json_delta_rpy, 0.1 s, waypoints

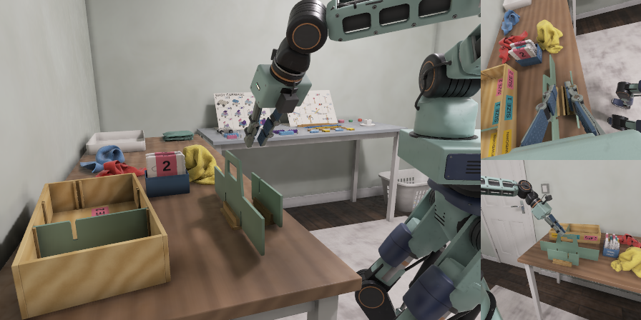R 487 144 198, 35 -55 -76, -85 -52 -1, 22. Base. Camera 424 890 328, 13 -96 -24, -99 -13 -2

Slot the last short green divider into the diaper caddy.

{"arm": {"position": {"x": -19.8, "y": -15.2, "z": -0.9}, "rotation": {"roll": -0.4, "pitch": 0.5, "yaw": -5.7}}, "base": {"forward": 0.0, "left": 0.2, "turn_left": 0.0}}
